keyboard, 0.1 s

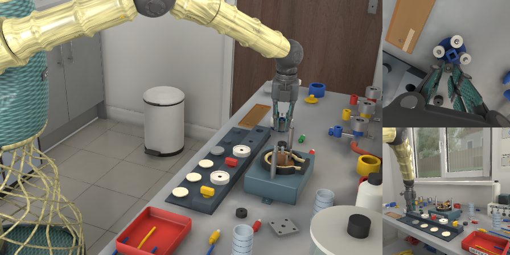R 297 710 1467, 0 100 0, 98 0 -19, 20. Camera 747, 0 45 90, 100 -1 0

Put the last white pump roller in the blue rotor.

> z10
